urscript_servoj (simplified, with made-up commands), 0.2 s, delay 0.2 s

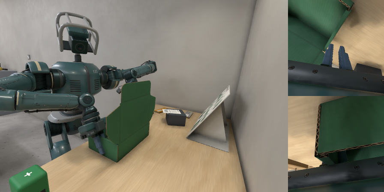R joints 87 40 -98 118 -126 73 -107, 482 -108 23, 50 9 -86, -20 98 -2, 9. L joints 116 48 -109 129 -100 72 -68, 419 149 114, 40 -6 -91, -42 87 -24, 15. Torso joints 285. Base. Camera 897 -364 360, -64 74 -22, 75 66 6
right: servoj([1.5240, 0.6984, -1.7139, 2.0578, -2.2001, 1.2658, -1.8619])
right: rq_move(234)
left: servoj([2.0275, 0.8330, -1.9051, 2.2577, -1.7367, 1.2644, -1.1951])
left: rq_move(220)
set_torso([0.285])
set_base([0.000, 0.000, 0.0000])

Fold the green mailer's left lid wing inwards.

right: servoj([1.5148, 0.6924, -1.7283, 2.0646, -2.2484, 1.2694, -1.8405])
right: rq_move(255)
left: servoj([1.9844, 1.1153, -1.8594, 2.1442, -1.4523, 1.0953, -1.2298])
left: rq_move(234)
set_base([0.000, 0.000, -0.0001])
